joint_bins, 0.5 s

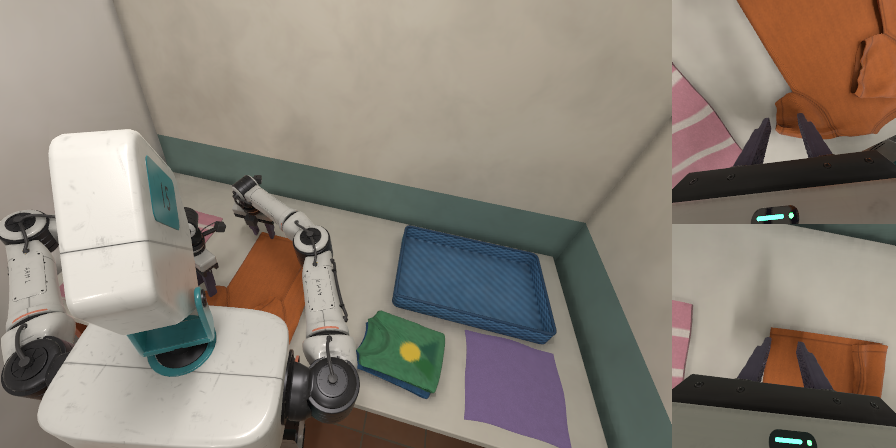R joints 95 -7 -100 42 -94 79 62, 641 11 45, 28 -7 -96, -21 -98 1, 48. L joints 103 38 -101 113 -82 83 38, 402 136 47, 0 0 -100, -59 -81 0, 50. Torso joints 241. Base. Camera -171 -219 887, 72 -1 -69, 4 -100 7

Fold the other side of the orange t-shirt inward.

126 118 128 113 129 129 123 101 128 128 128 128 128 128 128 100 128 128 128 128
